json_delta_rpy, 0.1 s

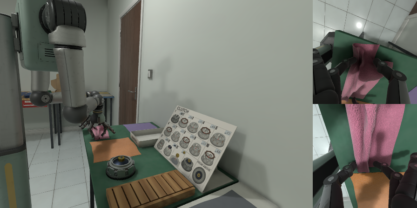R 318 97 30, 0 0 -100, 96 -26 0, 40, tips 0 -29 145, 23 102 129, 0 28 146, -23 103 129. L 374 275 28, 0 -1 -100, 100 1 0, 40, tips 0 30 145, 23 -103 129, 0 -28 146, -23 -101 131. Base. Camera -93 -880 458, 68 71 -19, 73 -68 7

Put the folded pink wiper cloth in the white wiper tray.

{"left": {"grip": 0.32}}
